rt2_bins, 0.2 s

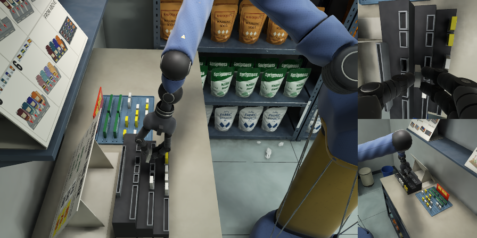R 300 -791 184, 18 -20 -96, -30 92 -24, 8, tips 0 -15 177, 15 16 178, -15 14 178. Base. Camera 947 -506 1037, -69 -20 -70, -32 95 5

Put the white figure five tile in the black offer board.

0 145 141 113 127 127 128 255 128 128 128 128 128 128 128 128 128 128 128 128
